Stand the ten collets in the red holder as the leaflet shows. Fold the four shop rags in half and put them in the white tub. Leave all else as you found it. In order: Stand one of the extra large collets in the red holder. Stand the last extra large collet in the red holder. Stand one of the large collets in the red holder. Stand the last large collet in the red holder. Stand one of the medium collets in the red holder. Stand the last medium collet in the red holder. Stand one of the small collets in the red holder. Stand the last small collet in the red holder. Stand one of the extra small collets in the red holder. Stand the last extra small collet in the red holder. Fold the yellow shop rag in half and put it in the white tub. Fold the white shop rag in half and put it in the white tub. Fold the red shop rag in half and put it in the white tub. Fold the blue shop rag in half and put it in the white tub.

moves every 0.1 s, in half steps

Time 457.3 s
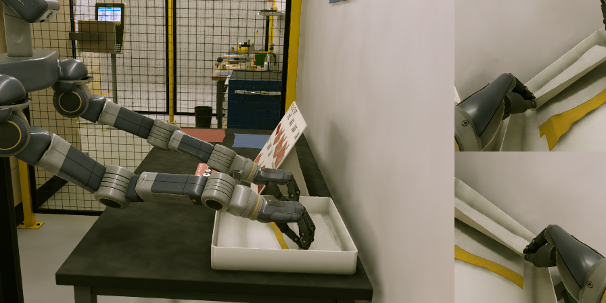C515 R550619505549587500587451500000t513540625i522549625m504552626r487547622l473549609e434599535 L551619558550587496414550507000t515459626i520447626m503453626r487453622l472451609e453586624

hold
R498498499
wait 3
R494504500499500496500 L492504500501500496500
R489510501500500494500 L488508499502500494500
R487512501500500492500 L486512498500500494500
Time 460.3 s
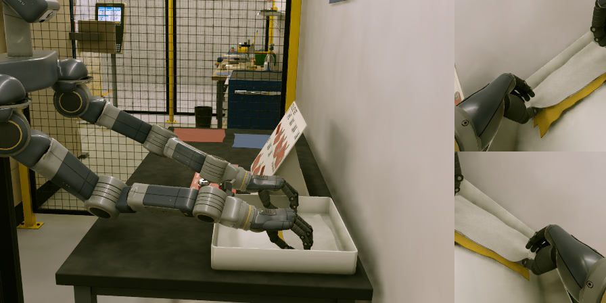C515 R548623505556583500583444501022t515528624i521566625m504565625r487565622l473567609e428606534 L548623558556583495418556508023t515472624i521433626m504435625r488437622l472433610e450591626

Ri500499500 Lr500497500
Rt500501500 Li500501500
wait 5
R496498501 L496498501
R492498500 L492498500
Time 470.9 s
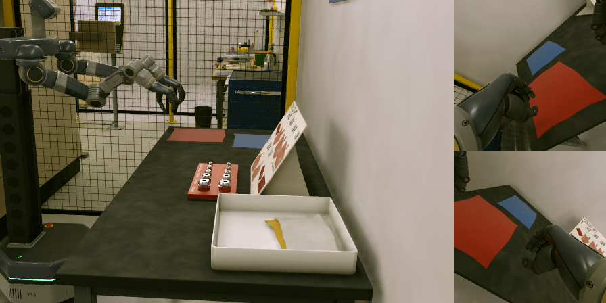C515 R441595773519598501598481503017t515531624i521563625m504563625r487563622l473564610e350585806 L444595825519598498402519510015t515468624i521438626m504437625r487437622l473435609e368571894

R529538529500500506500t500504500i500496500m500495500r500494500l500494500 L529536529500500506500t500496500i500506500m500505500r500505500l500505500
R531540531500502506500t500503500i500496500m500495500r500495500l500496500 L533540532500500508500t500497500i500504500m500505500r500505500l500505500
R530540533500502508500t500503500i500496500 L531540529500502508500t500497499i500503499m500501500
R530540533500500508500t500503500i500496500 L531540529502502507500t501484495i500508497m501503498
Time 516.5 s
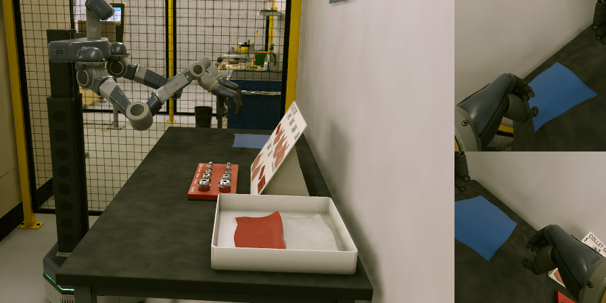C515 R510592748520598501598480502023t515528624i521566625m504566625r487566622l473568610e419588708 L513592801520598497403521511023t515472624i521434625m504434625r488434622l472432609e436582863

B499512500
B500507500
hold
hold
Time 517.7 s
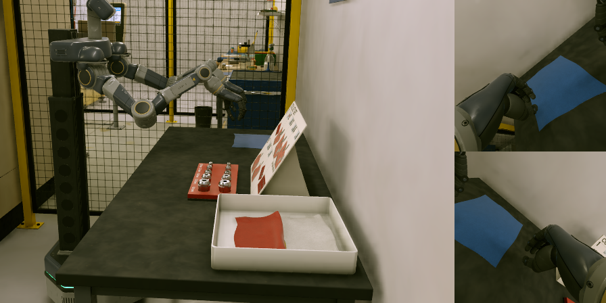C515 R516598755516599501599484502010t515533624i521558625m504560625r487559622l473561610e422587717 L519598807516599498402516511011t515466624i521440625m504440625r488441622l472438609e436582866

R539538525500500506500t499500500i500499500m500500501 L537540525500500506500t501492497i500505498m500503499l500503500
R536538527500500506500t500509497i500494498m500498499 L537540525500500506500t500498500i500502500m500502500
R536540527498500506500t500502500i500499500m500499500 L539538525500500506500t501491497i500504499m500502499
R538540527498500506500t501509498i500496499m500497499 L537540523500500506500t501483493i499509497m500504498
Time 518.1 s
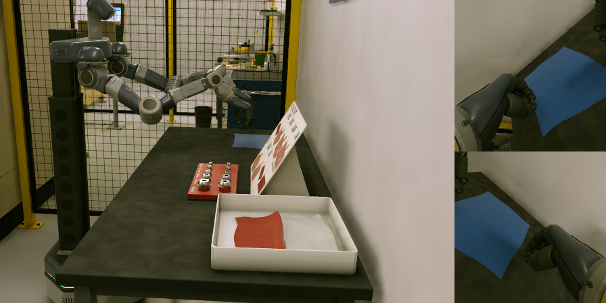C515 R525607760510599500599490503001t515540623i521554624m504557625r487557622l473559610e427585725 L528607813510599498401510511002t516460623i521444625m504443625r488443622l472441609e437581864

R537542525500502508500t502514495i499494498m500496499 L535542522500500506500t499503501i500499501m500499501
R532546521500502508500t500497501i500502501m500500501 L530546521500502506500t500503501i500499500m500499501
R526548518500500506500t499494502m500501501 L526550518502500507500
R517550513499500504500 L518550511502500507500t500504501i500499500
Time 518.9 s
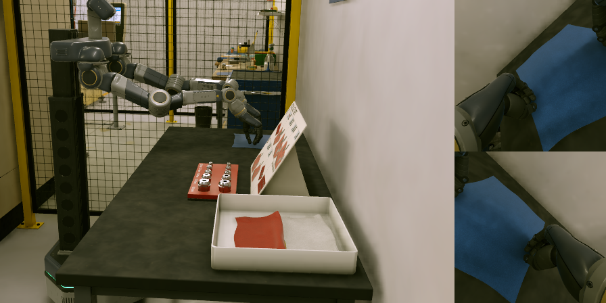C515 R534627766500600499600500502004t515537624i521556626m504556625r487557622l473559610e433581740 L537627818500600499401500512004t515462624i521444625m504444625r488443622l472441609e438577853

R498510501 L496508501
R496508501 L496508501
R496506501 L496506501
hold
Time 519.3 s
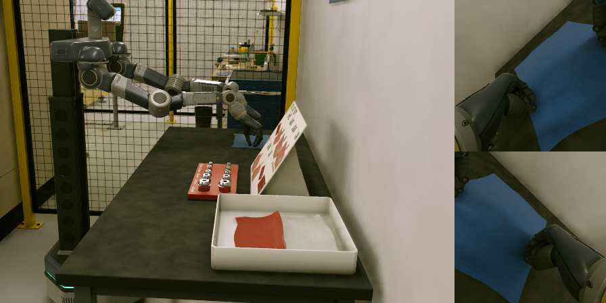C515 R535629766500600500600500502004t515537624i521556626m504556625r487557622l473559610e433581741 L537629818500600499401500512004t515463624i521444625m504444625r488443622l472441609e438578853

L494502500t500498500i500501500r500505500l500505500
Lt501493498i500503499m500501500
Lt501489496i500505498m500502499
R496502501t501500500 Lt501492497r500502499l501502500
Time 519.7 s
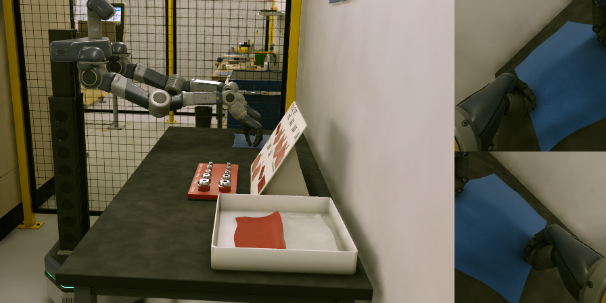C515 R535629766500600499600500502004t515537624i521556626m504556625r487557622l473559610e433581741 L537629818501600499401501512000t516457622i521446624m504444625r488448622l472446609e438578853

R489502501 L489500501t499506502i500498501m500500501r500495500l501496500
R483500502 L483500502r500495500
R479500500 L481500503t500506502i500498501m500499501l500496500
Rt500499500 L485502502
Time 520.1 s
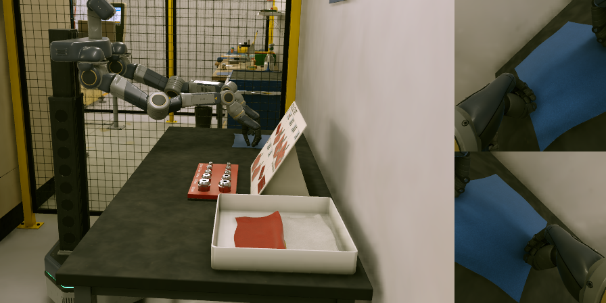C515 R532629766501600499600499502004t515538624i521557626m504557626r487557622l473559610e432584738 L535628818501600499401501512004t515462624i521443625m504442626r488443622l473442609e437581856

hold
Ri500499499
R498498499m501499499 L498498501500500500500i500501500
Lm500503500
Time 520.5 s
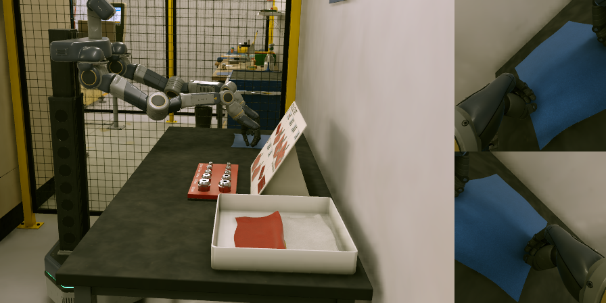C515 R532629766500600499600500502004t515537624i521556625m504556625r487557622l473559610e432584738 L535629818501600500401501512005t515463624i521443626m504443626r488443622l473441609e437581856

hold
R496498501t499500500 Lm500502499
Rm499500500
L496500501
R498500499i500500501 L496502499m500499500
R496502501 L494504500
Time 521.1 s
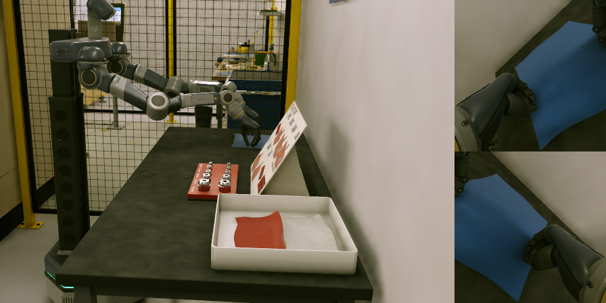C515 R532629766500600500600500502003t515538624i521556625m504556625r487557622l473559610e432584738 L535629818501600499401501512004t515463624i521444626m504444625r488443622l473441609e437581856

R489502501 L489504501
R485502500 L484504500
R479504500 L477504502i500501499
R473504501i500498499 L470504502
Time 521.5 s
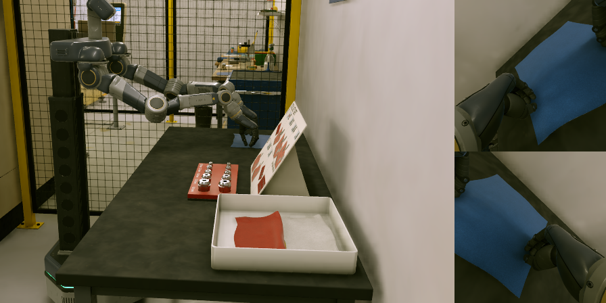C515 R529629766501600500600499502005t515538624i521559627m504556625r487557622l473559610e430586736 L532629818502600499401502512005t515462624i521441626m504444625r488443622l473441609e436584859

R468504502i500497498 L468506502
R468504502i500496498 L468504502i500504498
R470504502i500496498 L468504502i500504499
R471502500 L470504502
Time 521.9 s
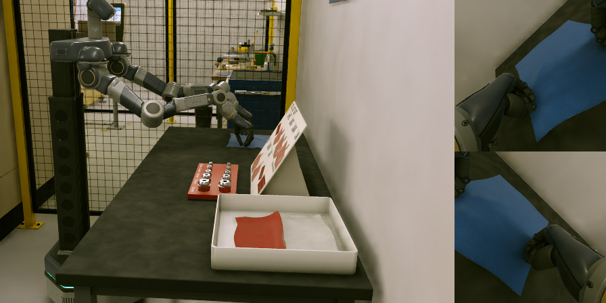C515 R524629767501600500600499502001t515540624i521556625m504556625r487557622l473559610e427591732 L526629818502600499401502512003t515461624i521445625m504443625r488443622l473441609e433589863

R471502500m500500501 L470504502t500502501i500500501
R471502500500500500500t501499500i500501500r500496500l500495500 L468504502m500501500
R470502502t501504499i499500500m500499500r500495500 L468504504t500503501
R470504502t500499500i500501501m500499499r500498500l500497500 L470504504
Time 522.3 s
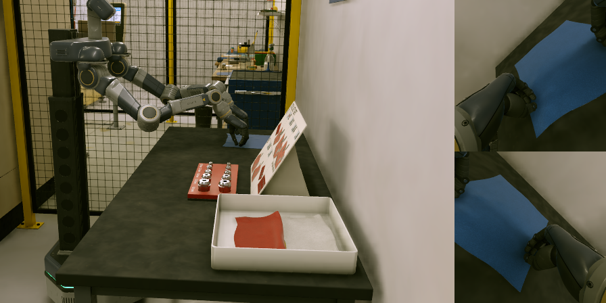C515 R518629767502600500600498502001t515541623i521555624m504558626r487553622l473555610e424594729 L521629819502600499401502512004t515462624i521442626m504443625r488443622l473441609e431593867

R471504500t500498501r500503499l500503500 L470504502t500503500
R473504501m501498499 L470504502
R475504501 L473504501t500501500
R477504502m501497500 L477504502i499504498
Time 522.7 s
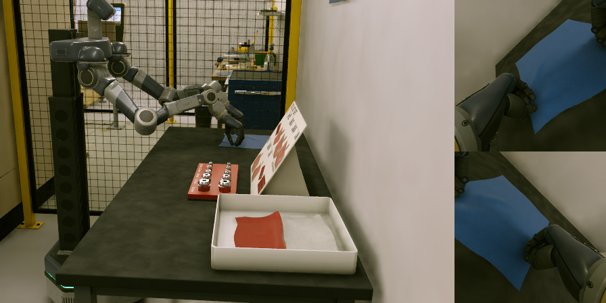C515 R513629767502600500600498502002t515540624i521556625m504558625r487557621l473559610e421598727 L516629819502600499401502512007t515464624i521441626m504444625r488443622l473441609e428596870

R481504501t500497501 L481506501t500499500
R485504500t500496501m500497500 L485504500
L489504501i500501500
Rm500496498 Li501499501
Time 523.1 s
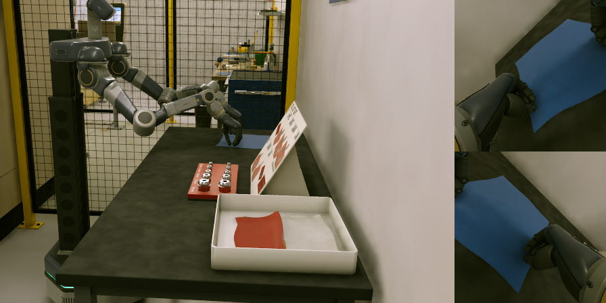C515 R512629767502600500600498502005t515537624i521556625m504558626r487557621l473559610e420599727 L514629819502600499401502512004t515462624i521445625m504442626r488443622l473441609e427597871

R494506500
Rm500496498 Lm500502500
Rm499500500 Lt500501501m501503500
R496504501m499502501 L494504500
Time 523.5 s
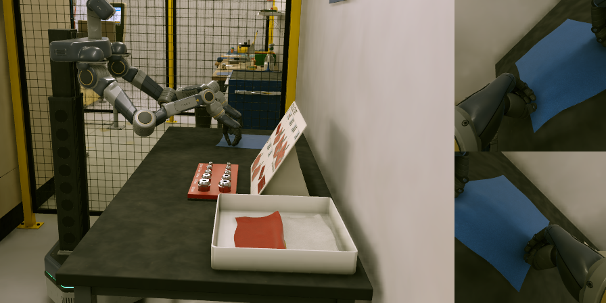C515 R511629767501600500600499502001t515539624i521556625m504554624r487557621l473559610e420599727 L514628819502600499401502512005t515462624i521444625m504442626r488443622l473441609e427597871

R492504500t499496501m500502501e500498494 L489504501e498500506
R485504500 L481506501t500501500m500503499e495504509
R479504502t500495501 L473506501
R475504501t500495501 L466506501m500504498
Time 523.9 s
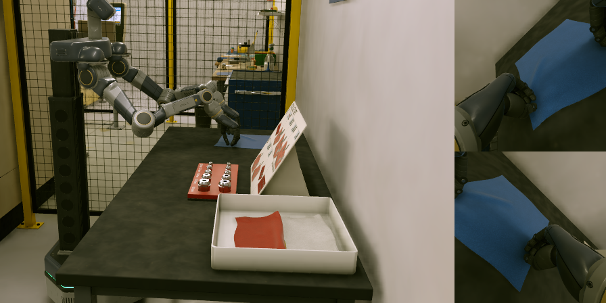C515 R509629768502600500600498502003t515539624i521558626m504556625r487557621l473559610e419600725 L510629819502600499401502512004t515462624i521444625m504443626r488443622l473441609e426599872

R473504501t500495501 L464504503t500501500
R472502503 L466504503
R472502503t500494502i499498500 L466504501t500502500m499500500
R473502501m500501501 L466504501i499502499m500498501
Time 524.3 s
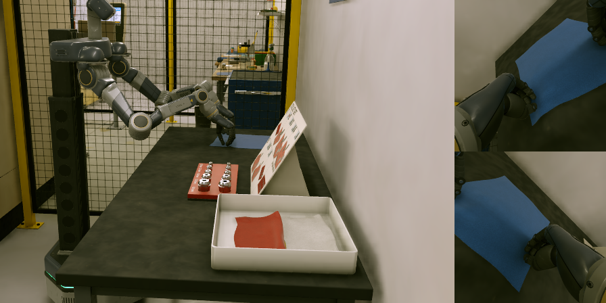C515 R504629768501600500600499502003t515538624i521556626m504556625r487557621l473559610e416602724 L504629820502600499401502512005t515463624i522441626m504446624r488443622l473441609e422602874

R473502501 L466504501t500501500i499503499m500498501
R475504501i501500500 L466504501t500499500i499504498
R477504502i501501500 L470504502m500499500
R479504502m500499499 L474504503i500504499
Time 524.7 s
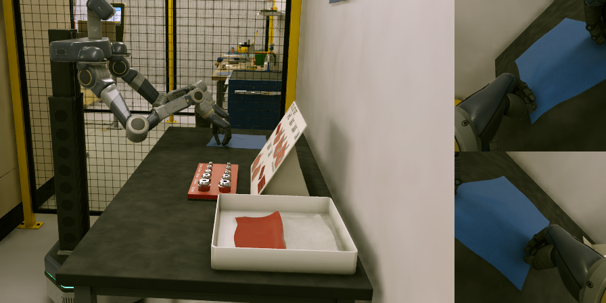C515 R499629768502600500600498502006t515536625i521556626m504558626r487557621l473559610e413605723 L498629820502600499401502512003t515461624i521444624m504443625r488443622l473441609e419605876

R483504502 L479504500t500501501i500501500
R487504501 L484504500t500502501i500499501
R492504500
Lm500503500
hold
Lt500503500m500504499
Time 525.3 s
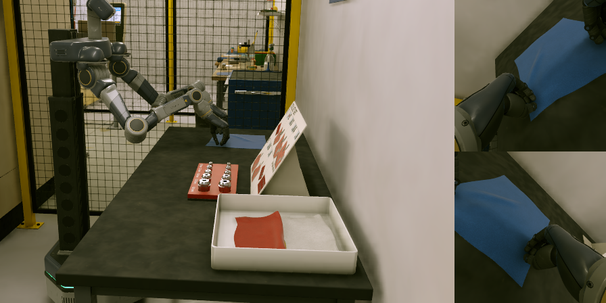C515 R497629768501600500600499502003t515538624i521556626m504556625r487557621l473559610e412606723 L496629820502600500401502512004t515462625i521444625m504442626r488443622l473441609e418606876

R496502501t499494501 L494502500
R496498501t499493501 L494494500m500504499
R496494501 L500488500
R499488502 L515484498m500499500e517480498
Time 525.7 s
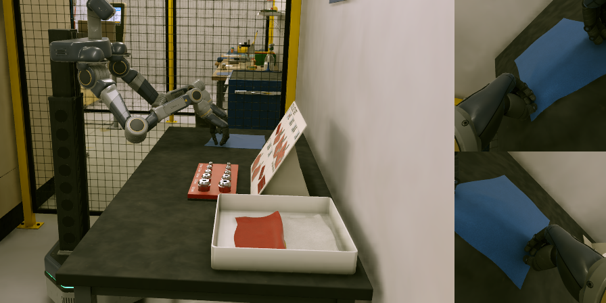C515 R497628768501600500600499502008t514534625i521557626m504556625r487557621l473559610e412606723 L496628820501600500401501512005t515464624i521444626m504446625r488443622l473441609e418606876

R504484501t500499500 L526488495t500499500e522476496
R510488501t501504499 L533494493
R514494502t501505499 L533498493
R516498502 L533498494
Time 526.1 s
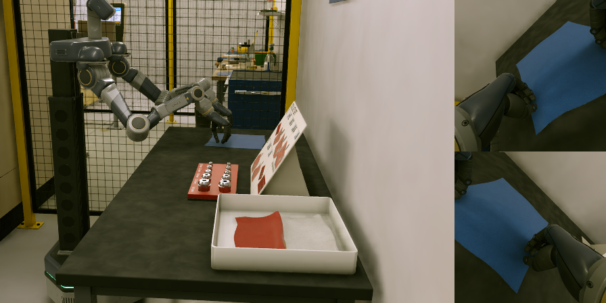C515 R499626768501600500600499502006t515535625i521557626m504556625r487557621l473559610e414604723 L503626818501600500401501512005t515463624i521444626m504444625r488443622l473441609e423601874

R514500502 L533500494
R513502499t500501500 L533498494
R510504501 L531500494
R506508502 L526504495
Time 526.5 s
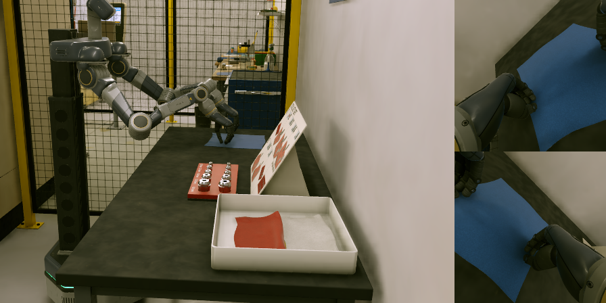C515 R503627768501600500600499502004t515537624i521557626m504556625r487557621l473559610e416602724 L510626817501600500401501512004t515463624i521444626m504444625r488443622l473441609e427597871

R502510501 L518510497
R498510499 L507512498
R498506499 L500512500
R498504499
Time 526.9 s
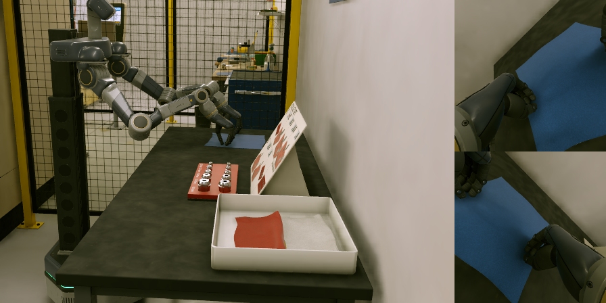C515 R503629769501600500600499502004t515537624i521556626m504556625r487557621l473559610e415603725 L513629816501600499401501512004t515463624i521444625m504444625r488443622l473441609e428597869

R496504501 L496504501
R492504500 L491504502i501500500
R487504501 L483504502
R479502500i499499499 L473504501
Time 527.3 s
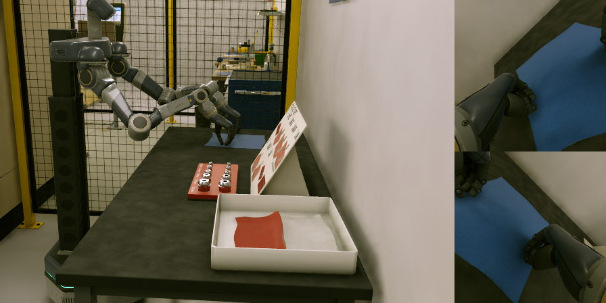C515 R502629769501600500600499502004t515538624i521558626m504556625r487557621l473559610e415604724 L512629817502600499401502512005t515463624i521441626m504444625r488443622l473441609e427598870

R472504503e490506491 L466504501i500503499
R470504502i499497499 L464504503
R473502501i500497500 L464504503i499505498
R473502501t500497501 L465504501e488510513
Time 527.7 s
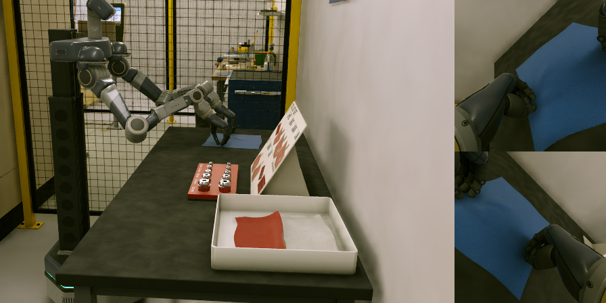C515 R497629769502600500600498502003t515539624i520558626m504556625r487557621l473559610e412605723 L506629817502600499401502512005t515463624i521442626m504444625r488443622l473441609e424601872

R472502503t500497501 L466504503i499505498
R472504503t500497501i500496499 L466504503
R472504503i500496498 L466504503i500499501
R470504502i500496498 L465504501m500502500
